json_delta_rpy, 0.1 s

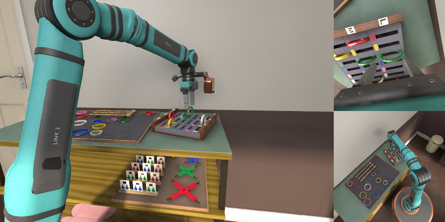R 545 -531 94, -3 -5 -100, 82 -58 0, 74. Camera -341 -292 314, 95 -13 -27, -14 -99 -3

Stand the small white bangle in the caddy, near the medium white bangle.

{"arm": {"position": {"x": -4.2, "y": 20.9, "z": 5.4}, "rotation": {"roll": -1.7, "pitch": 1.2, "yaw": 0.5}, "grip": 0.54}}
